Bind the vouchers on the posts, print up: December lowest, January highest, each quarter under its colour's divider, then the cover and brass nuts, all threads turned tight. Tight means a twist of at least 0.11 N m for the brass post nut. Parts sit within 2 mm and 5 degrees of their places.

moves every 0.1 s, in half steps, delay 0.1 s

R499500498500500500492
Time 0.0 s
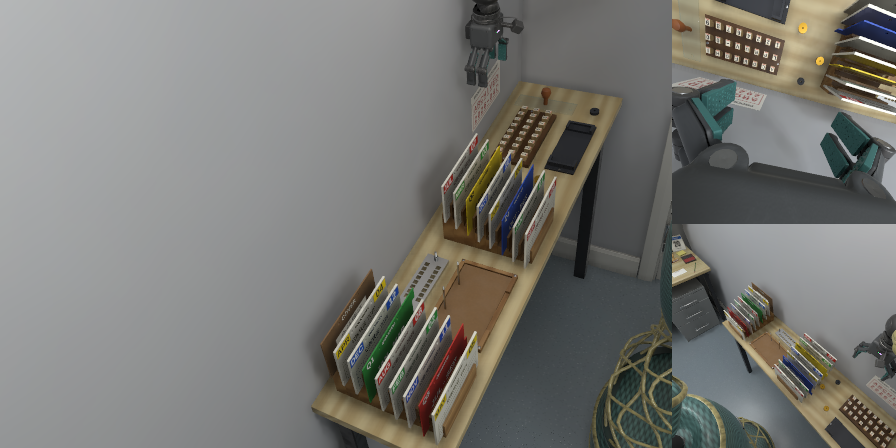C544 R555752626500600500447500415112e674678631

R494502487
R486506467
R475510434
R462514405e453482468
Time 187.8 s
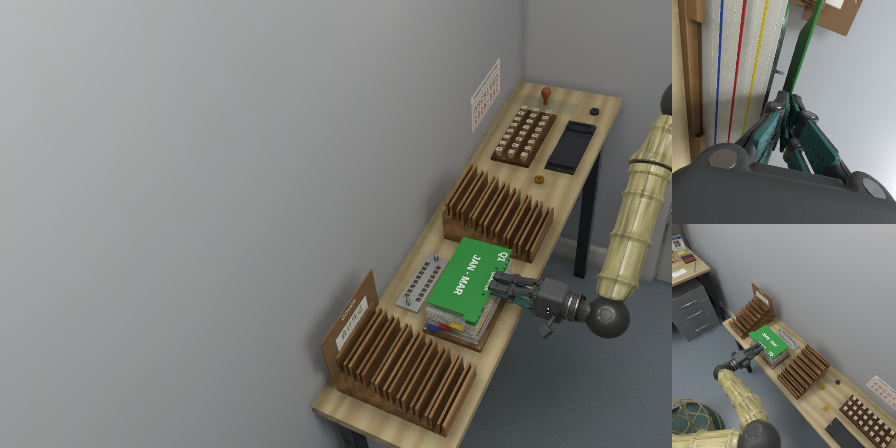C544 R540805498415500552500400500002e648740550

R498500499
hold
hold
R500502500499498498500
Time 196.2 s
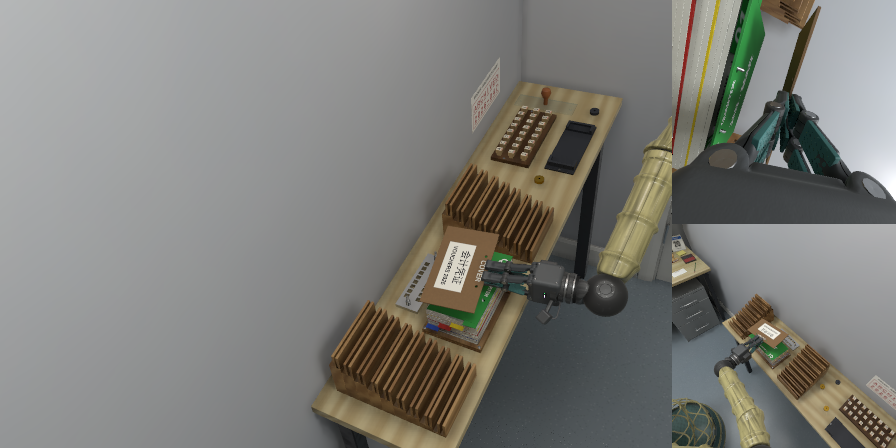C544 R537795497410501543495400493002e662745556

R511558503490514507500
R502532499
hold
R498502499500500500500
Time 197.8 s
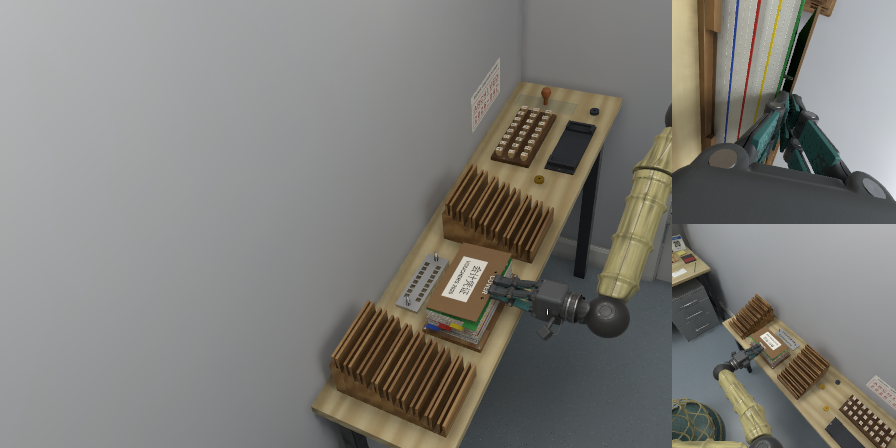C544 R540807497414506551495400503003e655754556

R528496488501498498500
R555496480505494496500
R565490496514482492500e590490518
R562486520525470485500e647484520
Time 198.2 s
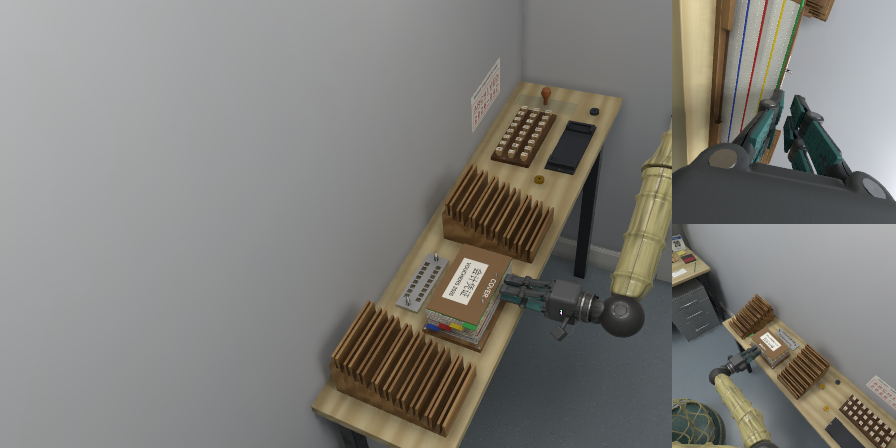C544 R548806495412506548492400500012e659753557

R558486533528464482500
R545486541528462482500
R531486549530462483500
R527488557530462481500
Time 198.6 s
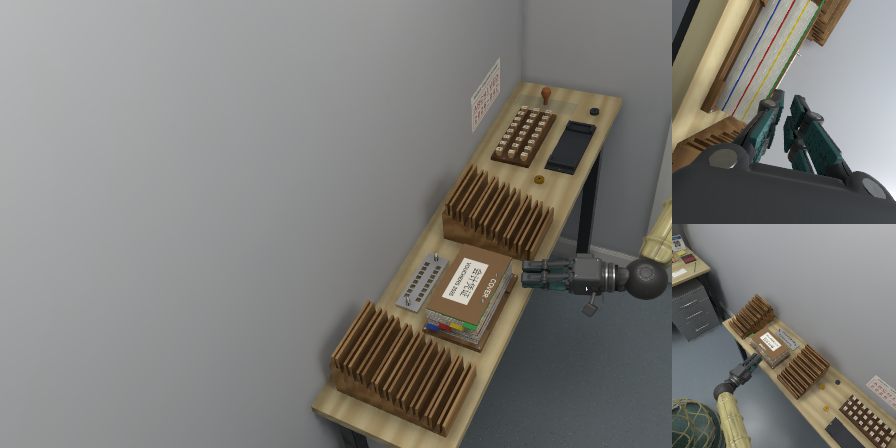C544 R559803503404511525483404476012e694750560

R525490551525468485500e638526481
R517490539519476488500e597530484
R509494531516480489500
R506494529514482492500
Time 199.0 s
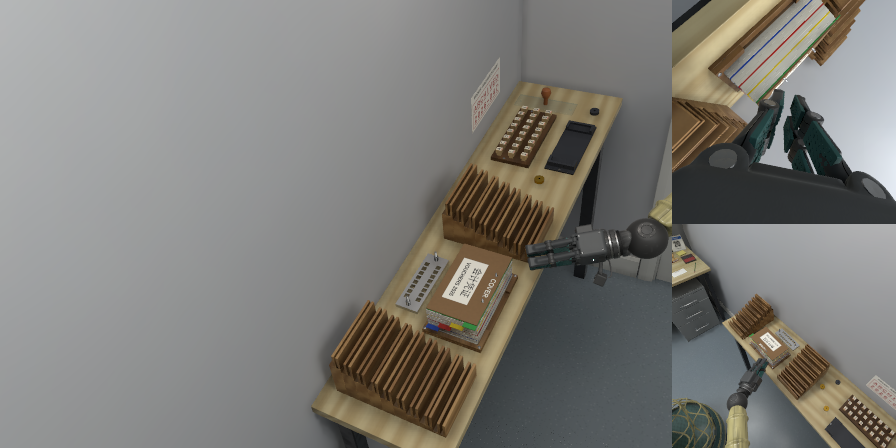C544 R563801513402518507481412456012e722755557

R508492529514484492500
R508494529514484490500
R508494527512482490500
R508494527512482492500
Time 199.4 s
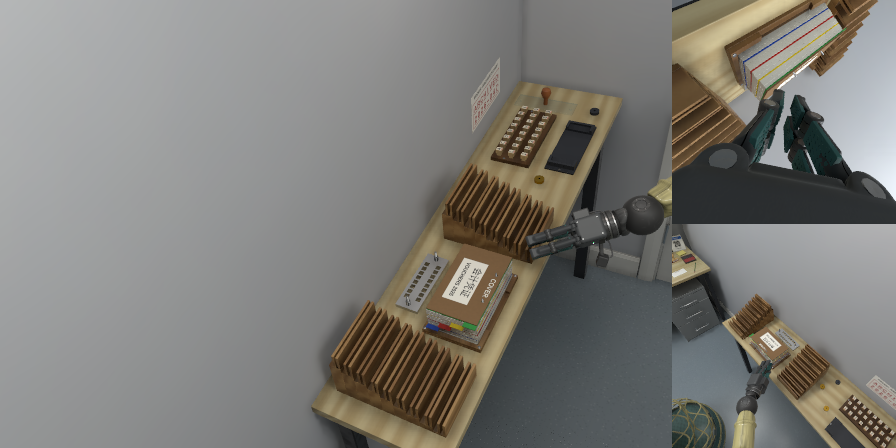C544 R565800519403524496482419445012e731755555

R508494529514484492500
R506494529516482491500
R507494531516482491500
R507496531514482490500
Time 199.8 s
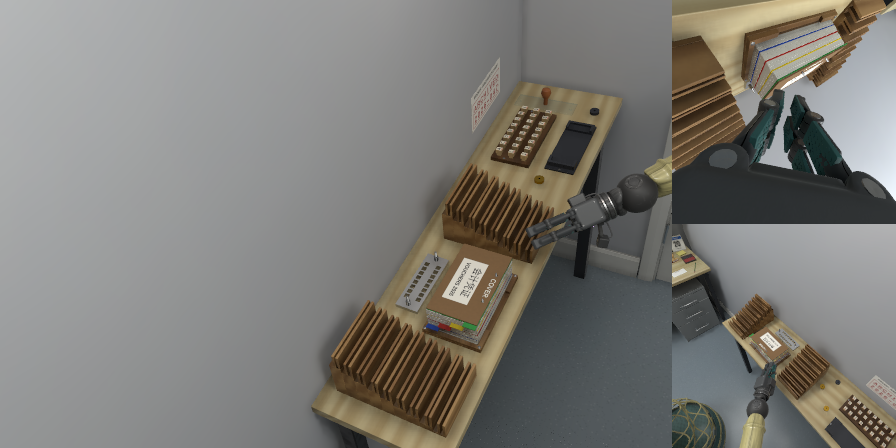C544 R567798526406530486486426434012e734746552

R509496531514482490500
R509496531516484489500
R511494547523474485506
R518492576535456477500
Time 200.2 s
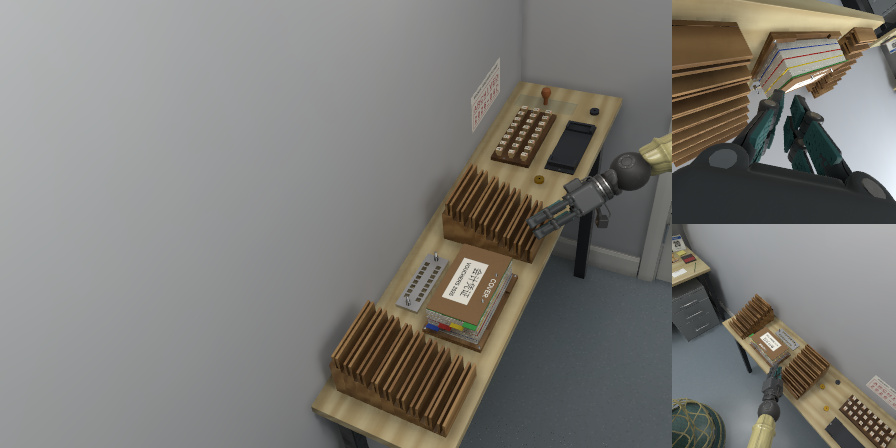C544 R569798533411539477491435424012e733733549

R523494600546444472515
R525496609549440469500
R526500611551438467508
R524502612551438469500
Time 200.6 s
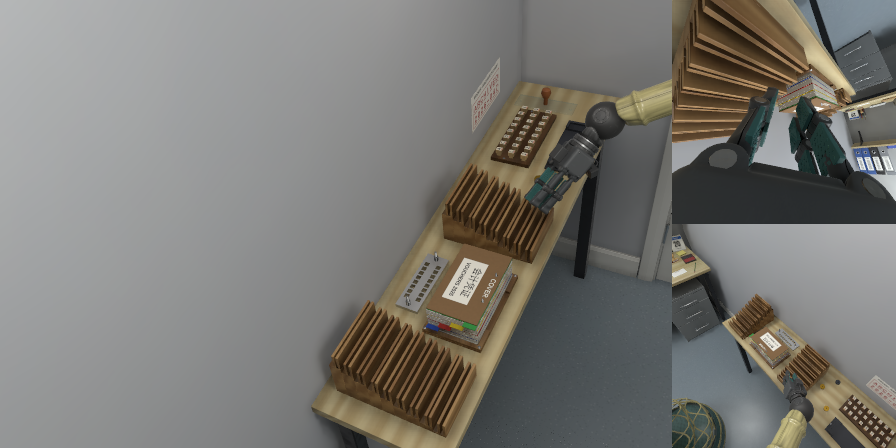C544 R574797555435566462517464408030e721714544

R524506612551438469503
R524510612551438469500
R521516610551438467500
R520526611553436466500
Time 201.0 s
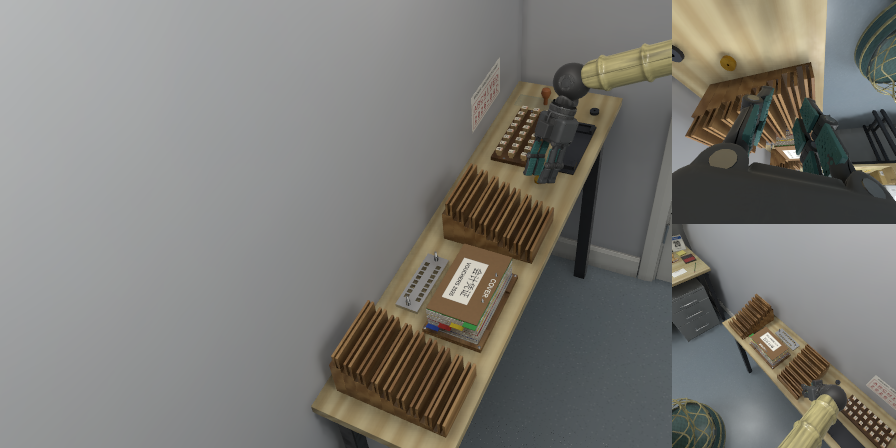C544 R580798580470590469554490416038e699705542

R518540605549440469500
R517558589541452476500
R513566565530464483500
R506556536520478490500
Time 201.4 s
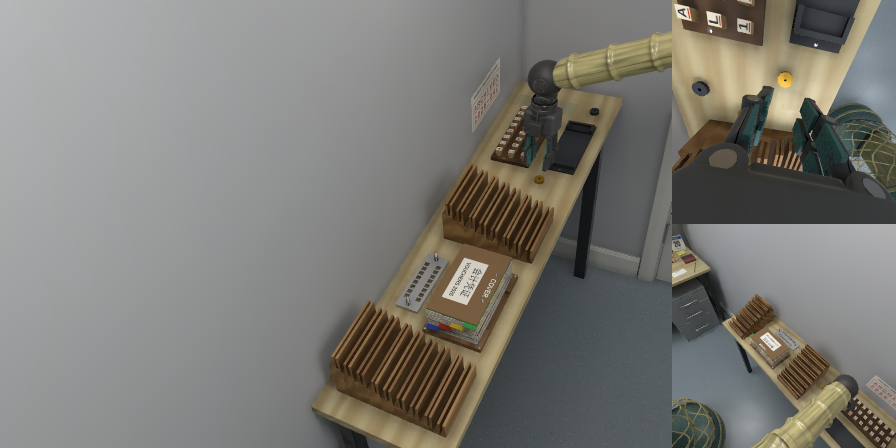C544 R584808601497600493582499443038e679703541

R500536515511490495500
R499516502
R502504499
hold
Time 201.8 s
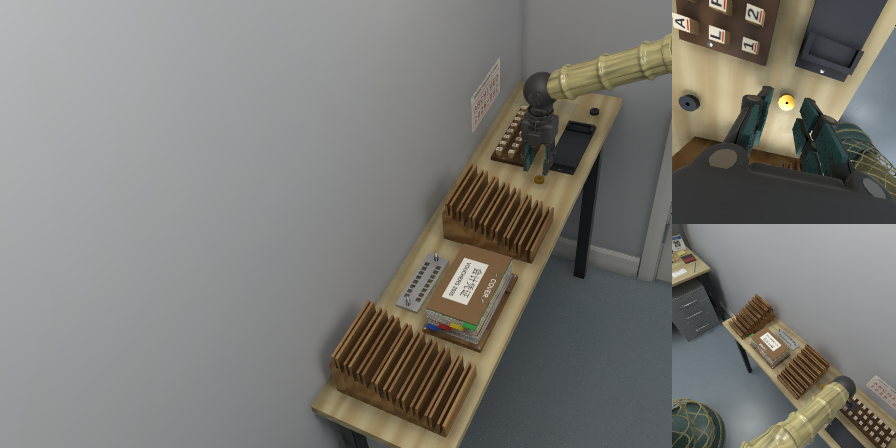C544 R584814604500600500586499449038e674705541

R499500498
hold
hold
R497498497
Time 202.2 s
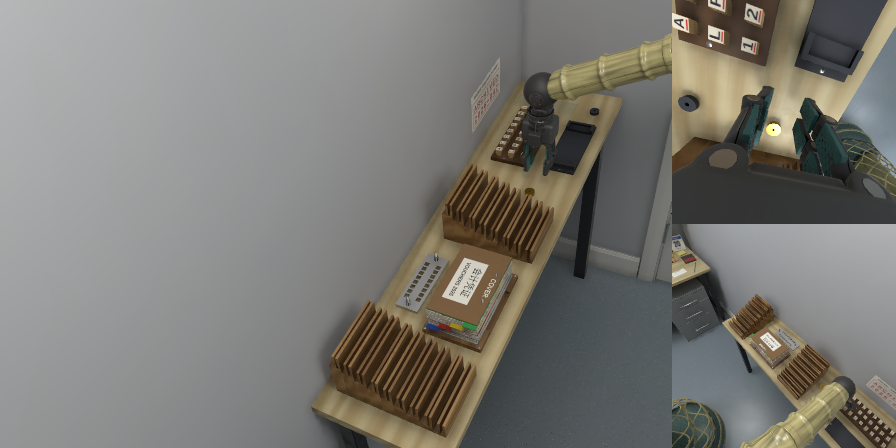C544 R584814604500600500586500449038e674705541

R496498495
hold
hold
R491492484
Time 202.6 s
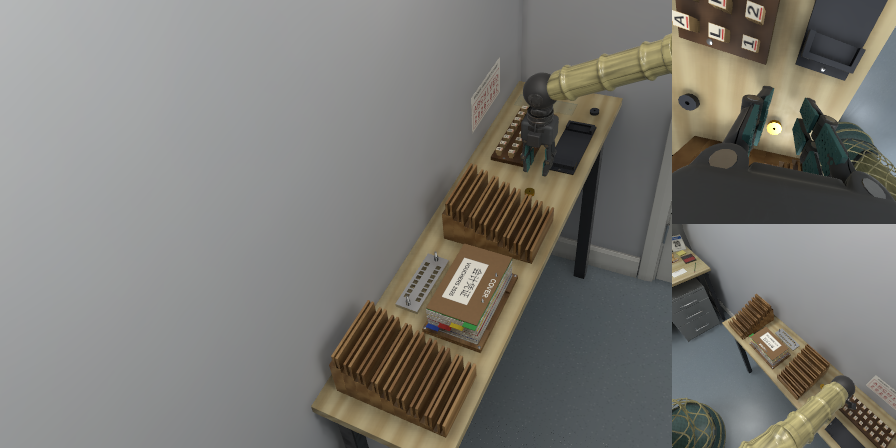C544 R584814604500600500586500449038e674705541

R478486467
R467490451
R466500445
R474508460
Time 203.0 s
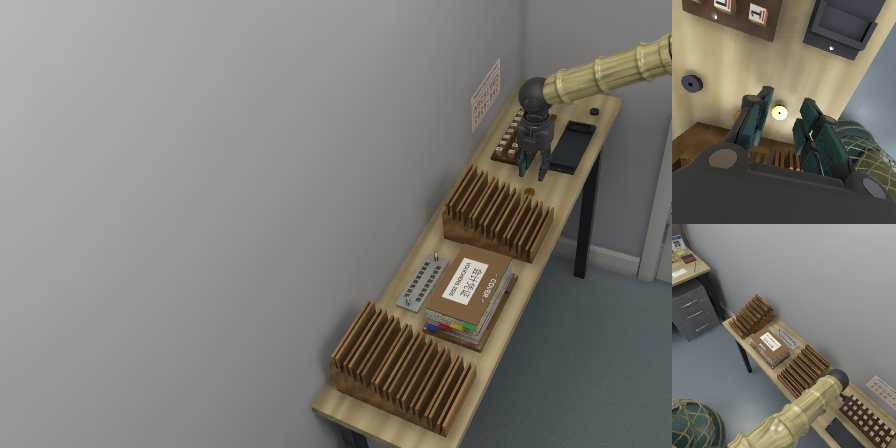C544 R579813596500600500586500449038e671702539

R486510479
R495506491
R499502496
R497498497
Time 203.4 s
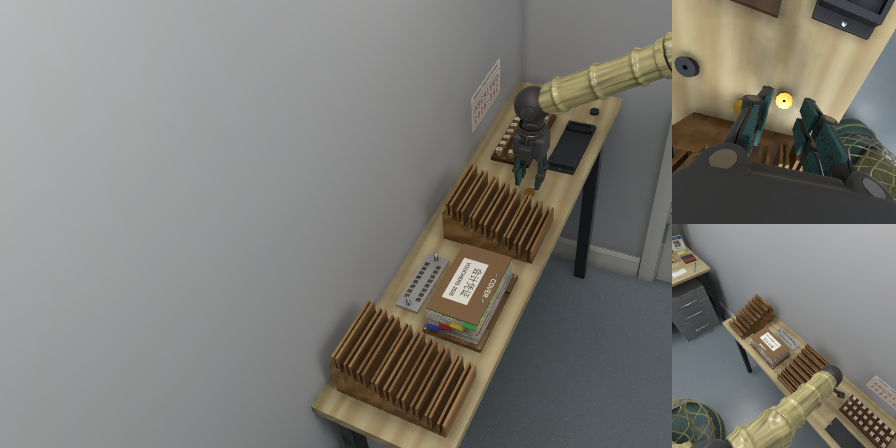C544 R576814592500600500586500449038e669700538

hold
hold
R502500501
R504498501
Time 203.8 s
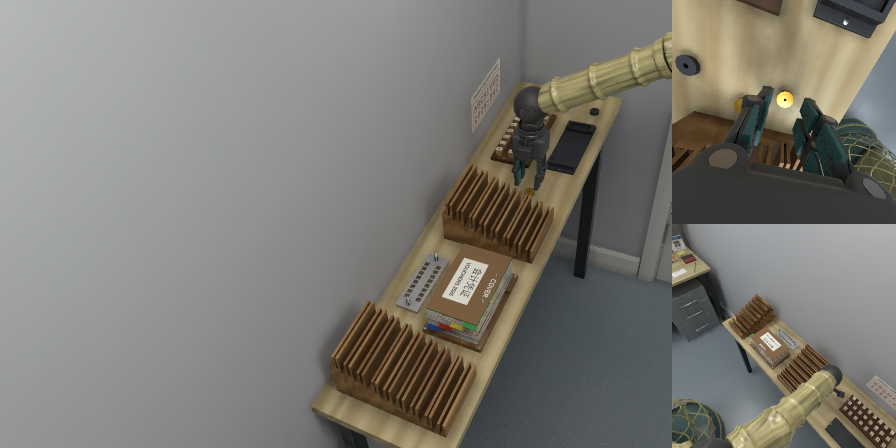C544 R576814592500600500586500449038e668700537

R504498501
R502498501
hold
hold
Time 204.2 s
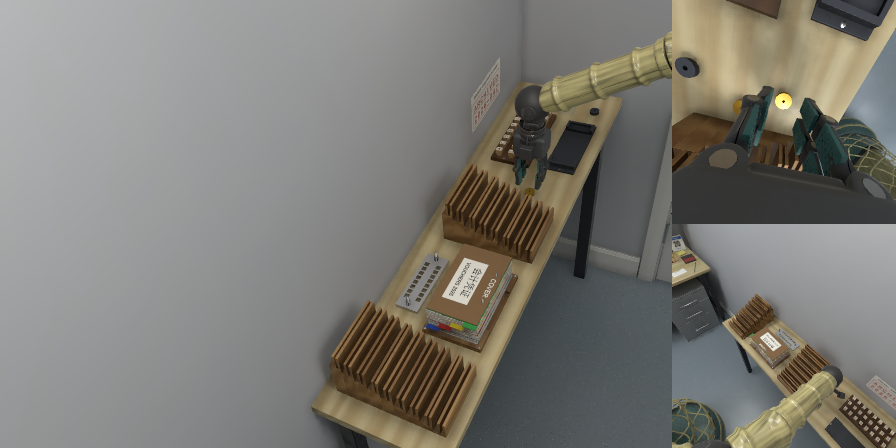C544 R577814592500600500586500449038e669701538

hold
R499512498
R499526496
R499540498
R499544498501500502500
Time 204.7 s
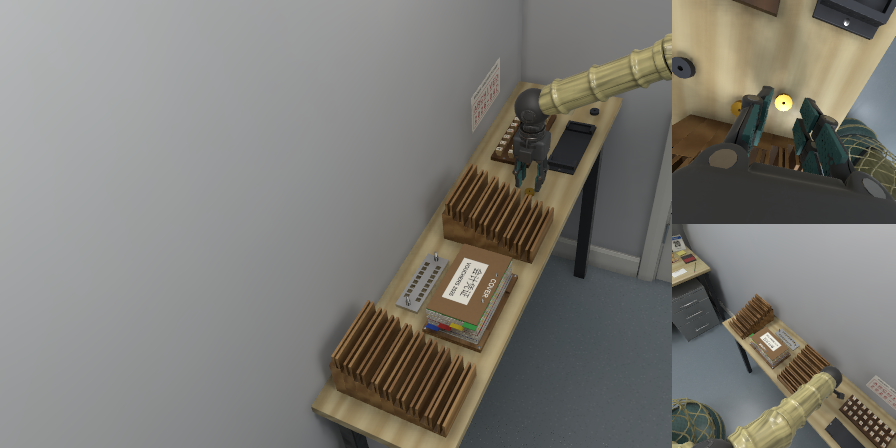C544 R577817592500600500586500449038e668702538

R499538498
R500524500e501516510
Re502510508
R499500498
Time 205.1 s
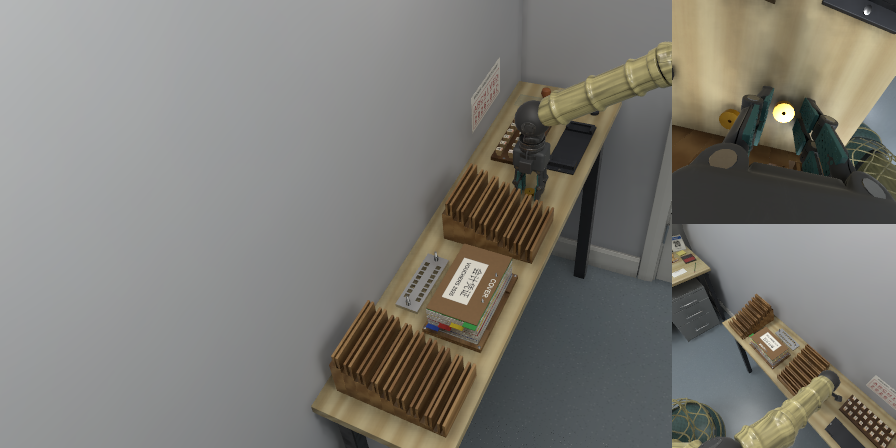C544 R577825592500600500586500449038e667705540

R499498498
hold
hold
hold
R499498496
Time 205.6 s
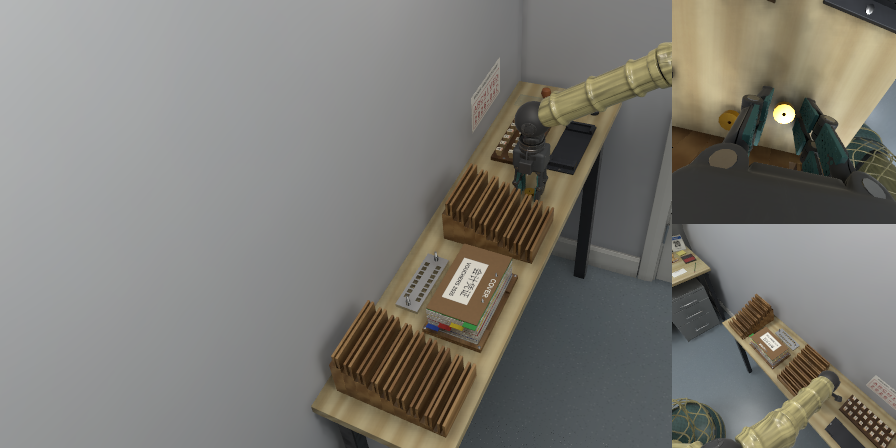C544 R577826592499600500586500449038e667705541

hold
R498498499
hold
R499498498
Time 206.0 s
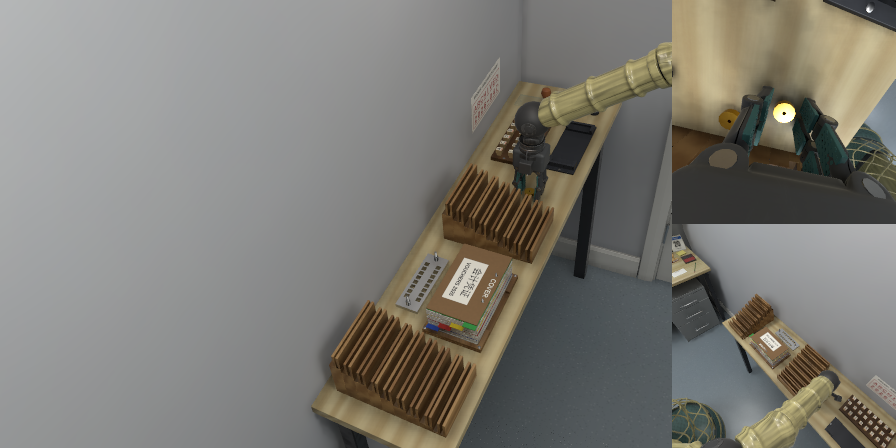C544 R576825592499600500586501449038e667705540

hold
R499498498500500500475
hold
hold
hold
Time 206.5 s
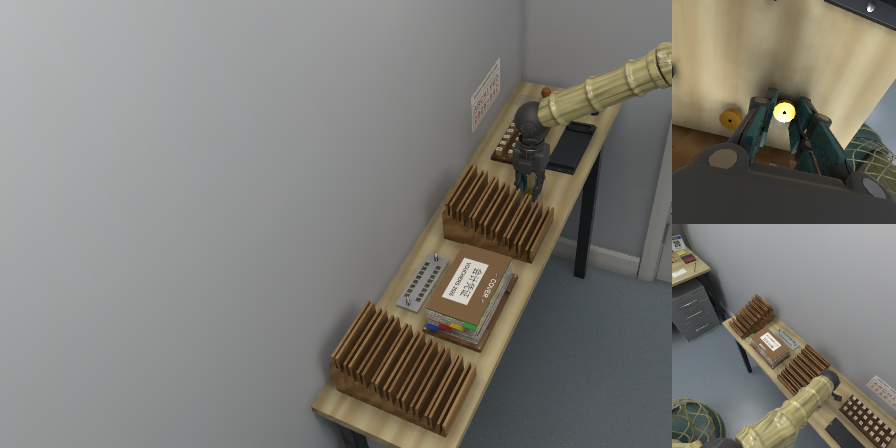C544 R576825592499600500586500449024e667705540

R502486499
R502464499
R498430494500496500500
R494396485500488500500
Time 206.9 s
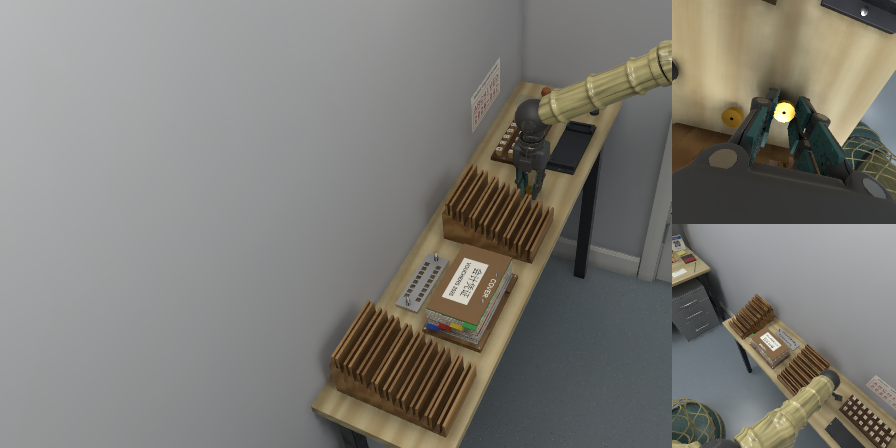C544 R577822592499600500586500449024e668704540

R486382467500476500500
R478384446499462498500
R465404423499452498500
R452430399499444498500e504472478
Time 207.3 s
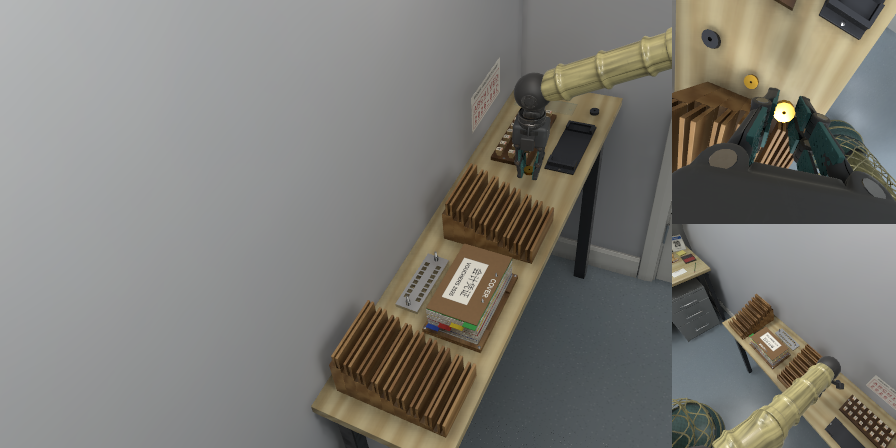C544 R574799585499600500594501465024e673694534

R445456383499440498500e493480483
R442474377500442500500
R439486376498442501500
R439492376498440501500
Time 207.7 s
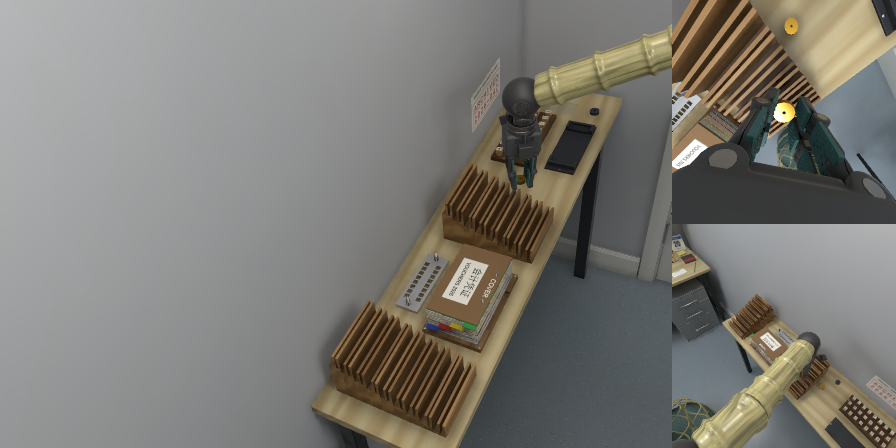C544 R563787561500600500600500507024e672689529

R439498376498440501500
R439500374498440501500
R441504374498440501500e449504488
R439506374498440501500e445508489
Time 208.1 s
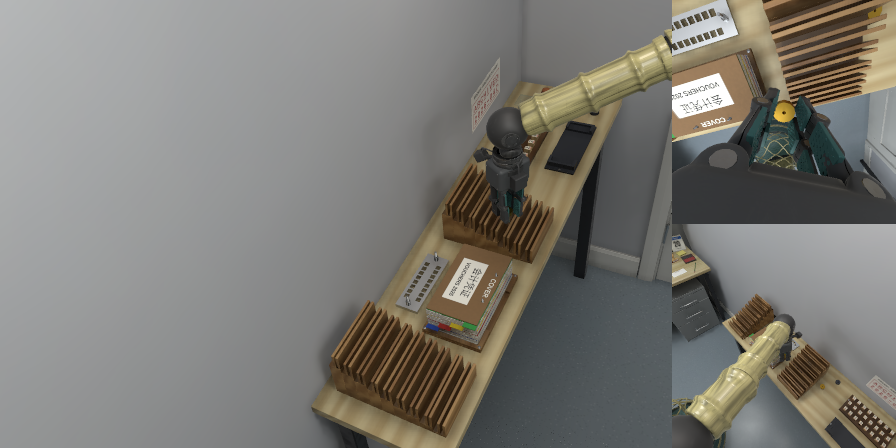C544 R550786534500600500587500550024e662686525

R441514375498440501500e437510485
R439520376498440501500e430512483
R444534387498446501500e429518485
R453552403498454501500e432524488
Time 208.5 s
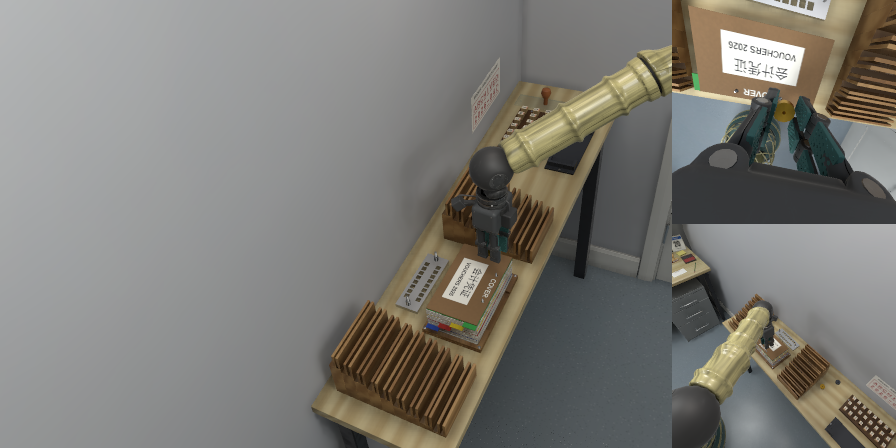C544 R537788507501600500556499583024e649688521

R467558430498466501500
R483550461498482501500
R491532484499492502500
hold
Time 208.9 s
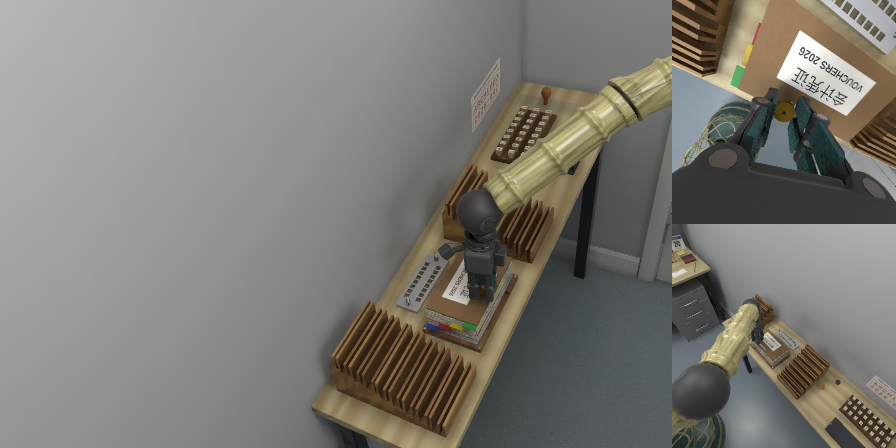C544 R530799491501600500533500594024e637692518

hold
hold
hold
R502500501
R502502501
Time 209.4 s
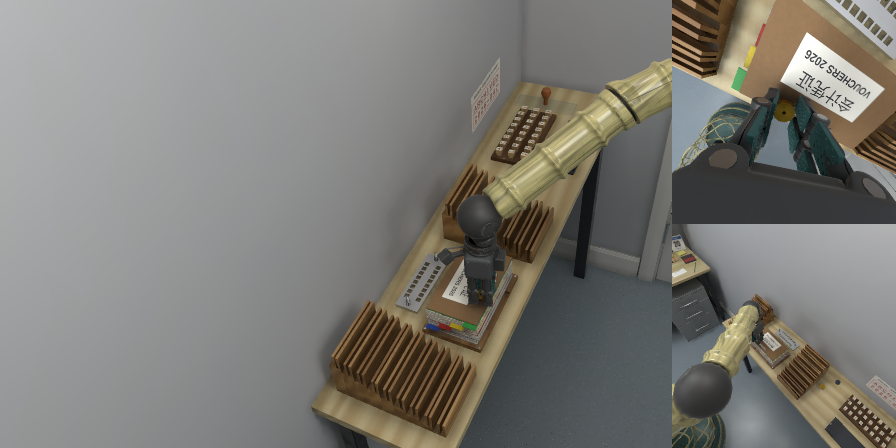C544 R530801491500600500531500595024e636693518

R504504501
R504506499
R502506499
R500508500
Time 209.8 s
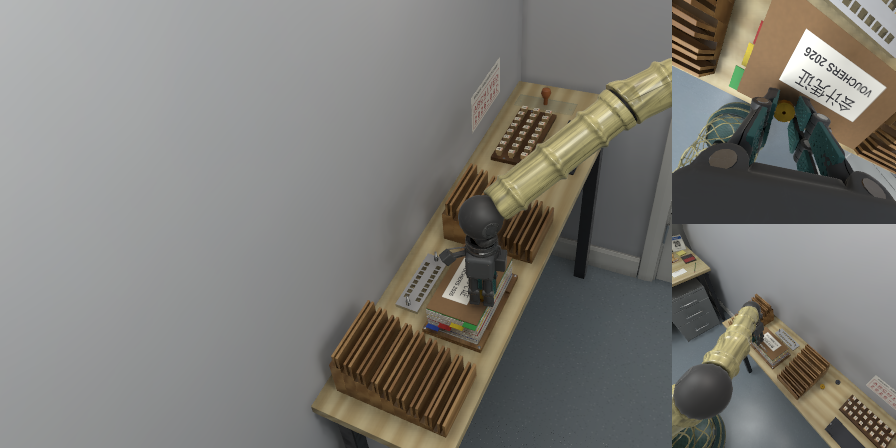C544 R530802491500600500532500595024e636693519

R500510500
R499508498
hold
hold
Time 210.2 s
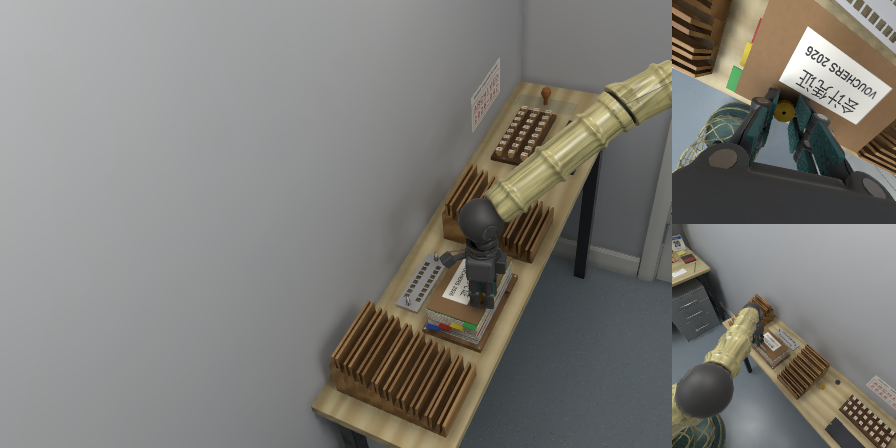C544 R530804491500600500532500595024e636694519

R500500500500532500500
R500500500500568500500
R500500500501594498500
R500502500501610498500
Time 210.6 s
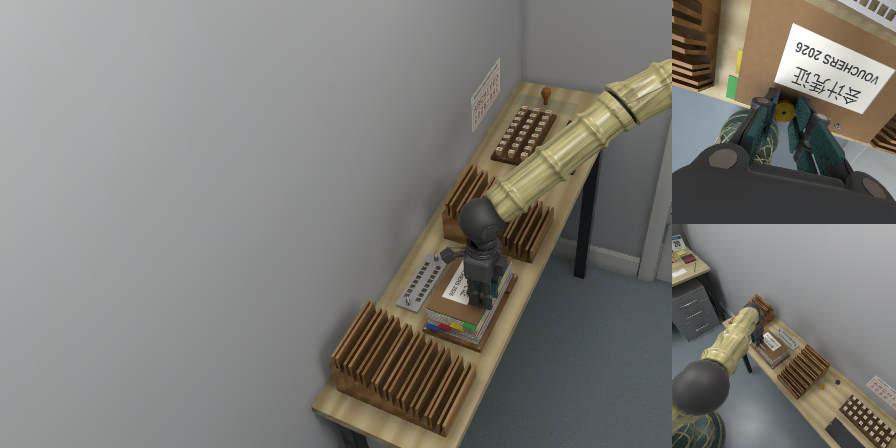C544 R530804491500600499554501584024e635691516

R502502499502616499500
R502502501502618499500
R502502501501618498500e478458423
R502502501501618498500
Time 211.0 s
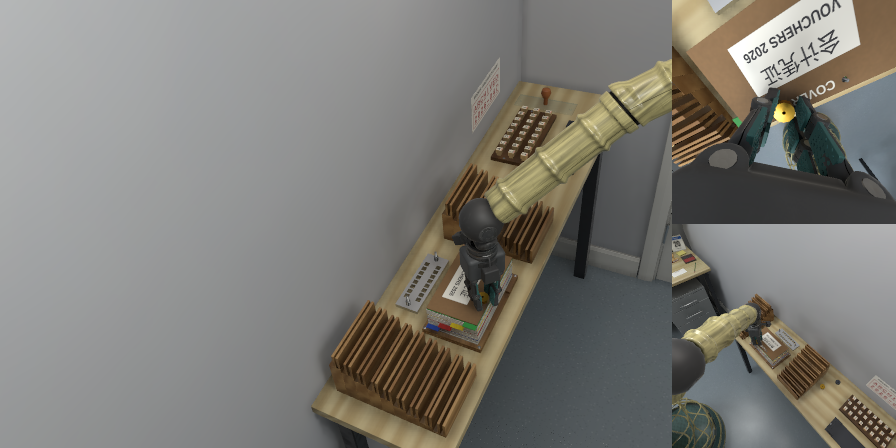C544 R530804491499600499599501515024e631680501

R503502503501618498500
R505502503501618498500
R504502501501618498500
R502502501501620498500
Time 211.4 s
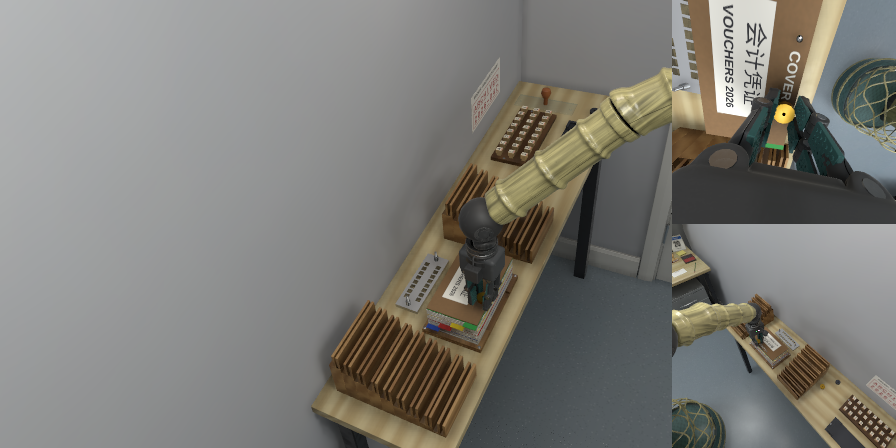C544 R530804491499600499574500432022e626673483

R502502501501618496500
R502502501501618496500
R502502501501618498500
R504500501501616498500
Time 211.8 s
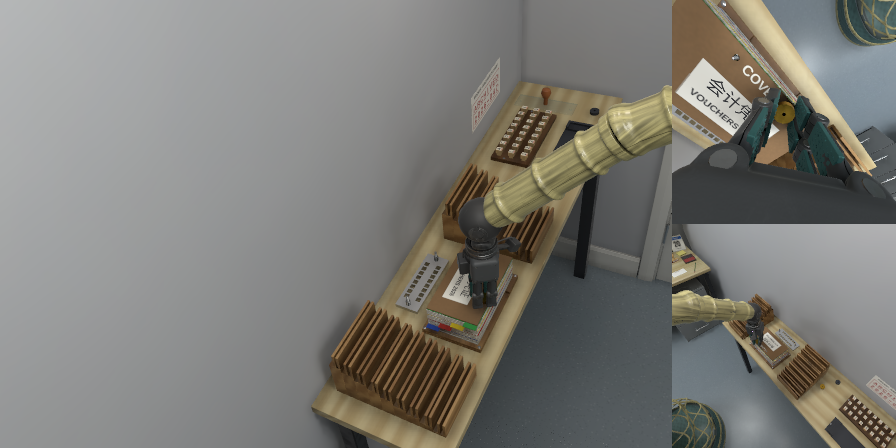C544 R530804491500600499493499400022e619669463

R502500501501606498500
R502500501501598498500e468510426
R502500501501592498500e481508457
R503500503501590498500e491504482
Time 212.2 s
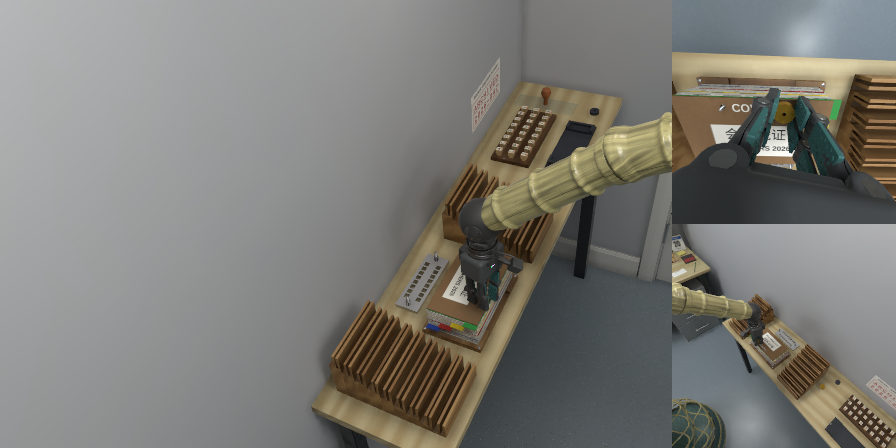C544 R530804491499600499423499437022e613670445

R503500503501590498500e496502493
R503500503501590498500e497502497
R502500501501592498500e501500504
R502500501499592498500e502500508
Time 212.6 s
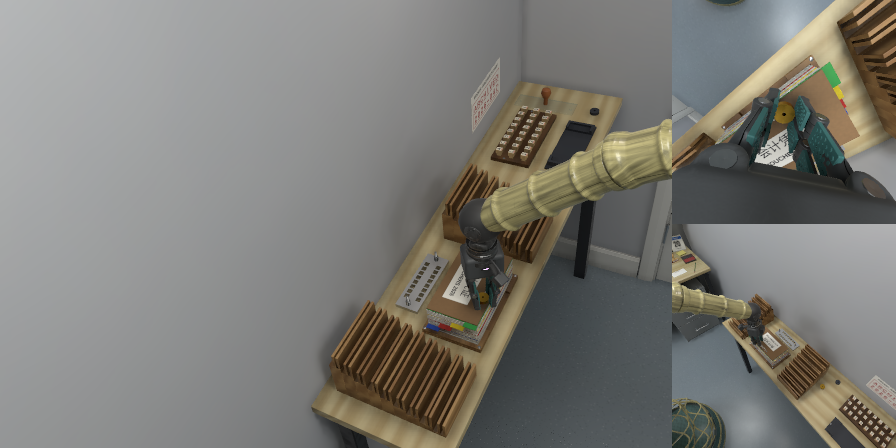C544 R530804491500600499400500500022e612671443

R503500503499590498500e499500504
R502500501499590498500e498500501
R502500501501586498500e502500506
R502500501501580498500e506500513
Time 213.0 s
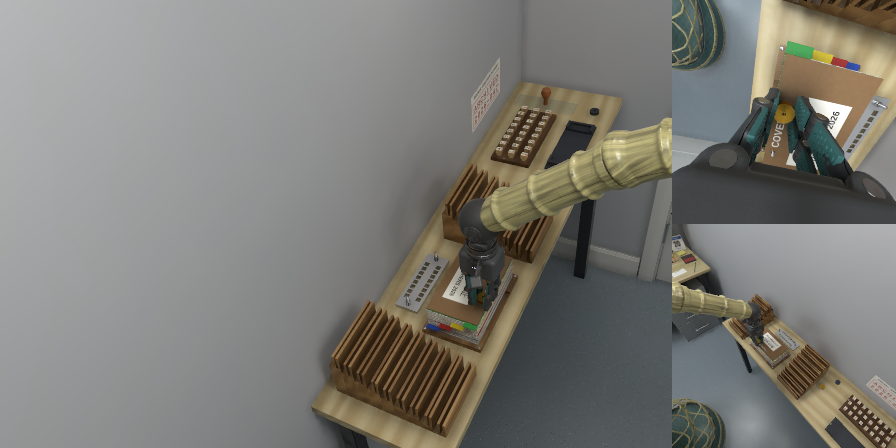C544 R530804491500600499423500564022e612671444

R503500503500558500500
R503500503500526500500
Re498500501
hold
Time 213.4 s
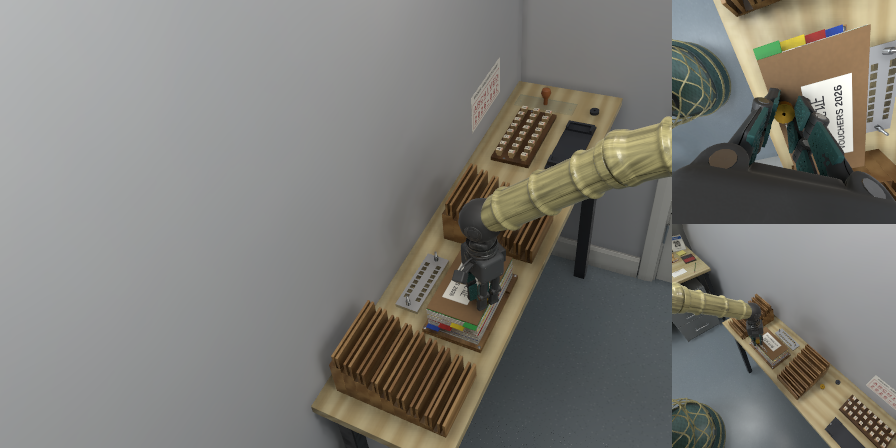C544 R530804491500600499456501590022e612671444

R502500501501498498510
hold
hold
hold
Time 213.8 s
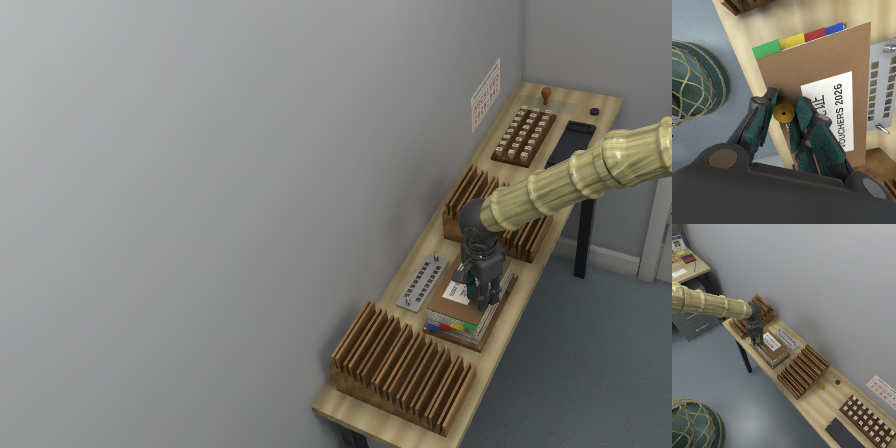C544 R530804491500600500456500590032e612671445

hold
R499502496500478500500
R499500498498448501500
R500500500498418501500
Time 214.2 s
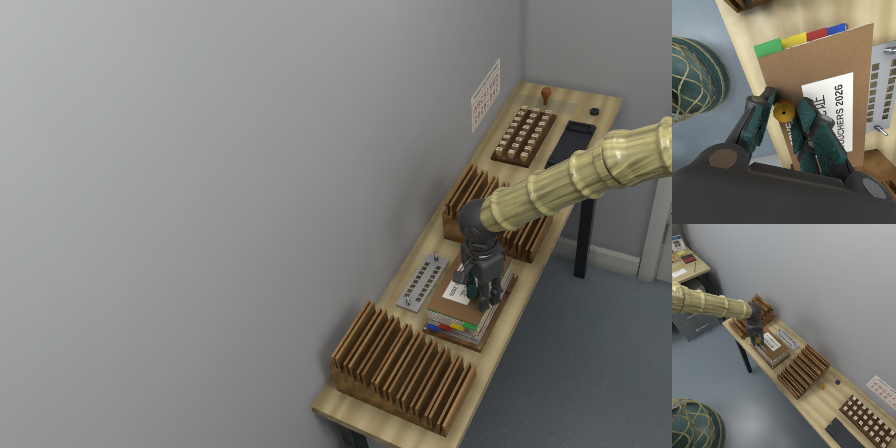C544 R530804491501600500450500587032e613670446

R501500502500396500500e534494588
R502500499500386500500
R502500499498384501500
R499500498498382501500
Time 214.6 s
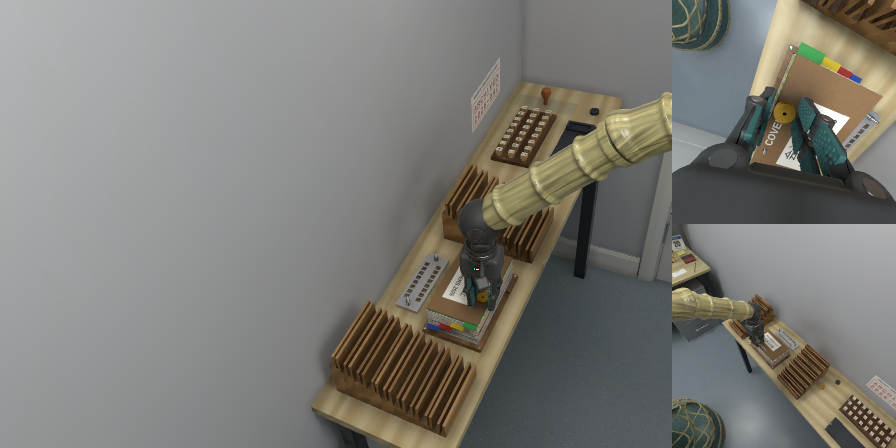C544 R530804491501600500405501531032e619669463

R500500500500382500500e534518596
R500500500500382500500
R500500500498384501500
R500498500498384501500
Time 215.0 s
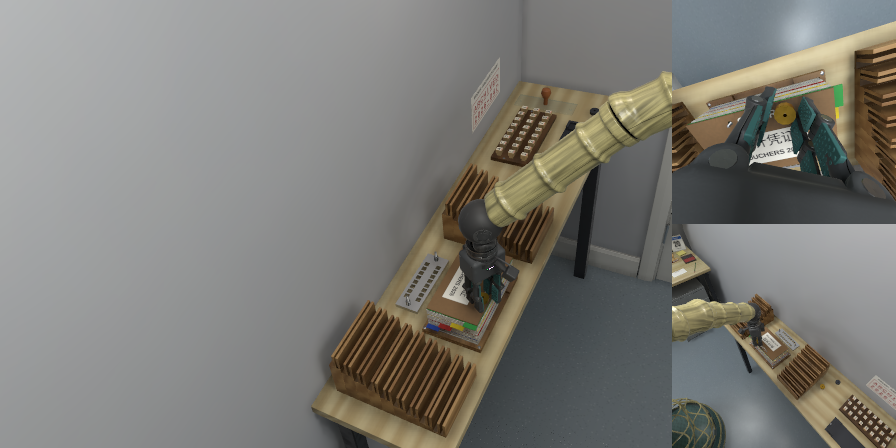C544 R531804491501600500416500445032e626673483

R502500499500382500500e527540588
R499500498500382500500
R500500500498382501500
R499500498498384501500e520550575
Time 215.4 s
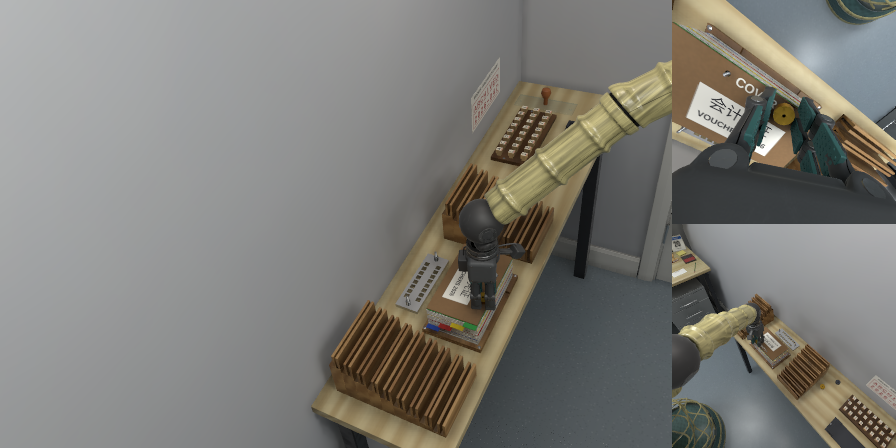C544 R531804491500600500490500400032e631681502

R499500498500382500500
R500502500500384500500e512552563
R499500498500386500500
R499500498498388501500e511550551
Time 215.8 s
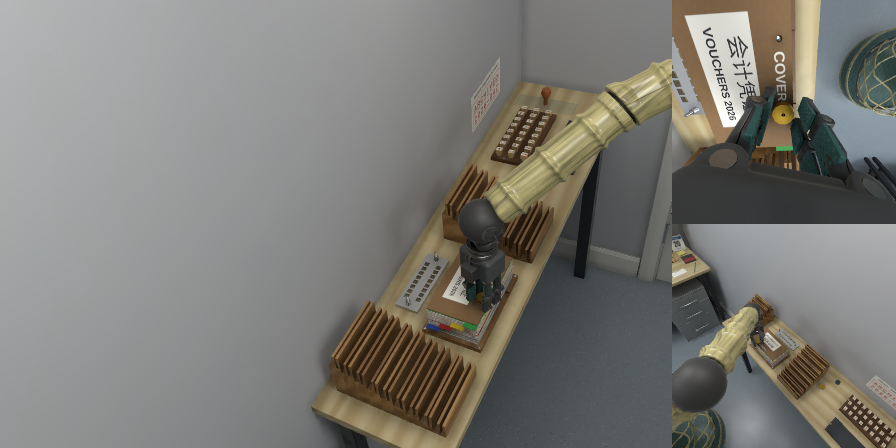C544 R530804491500600500571500429032e635692517

R499500498500388500500
R500500500500388500500e508548541
R500500500500390500500
R500500500500392500500e506544534
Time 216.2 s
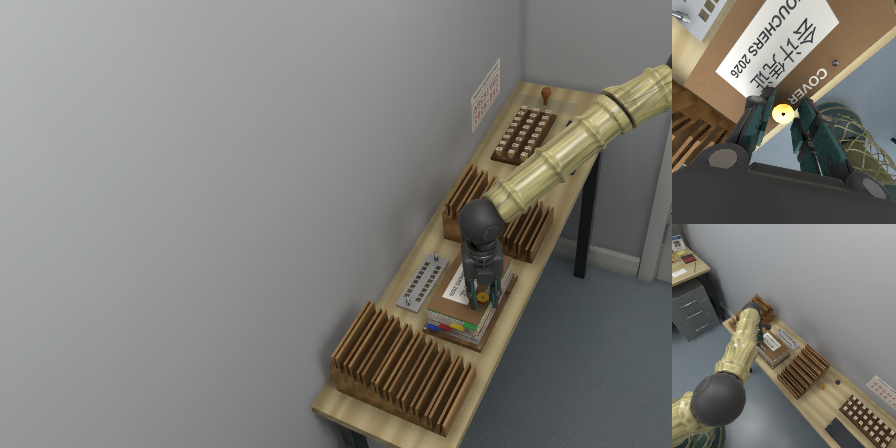C544 R530804491500600500600500507032e637702527

R499500498500394500500
R499500498498396501500
R499500498498406501500e503536524
R500500500500422500481
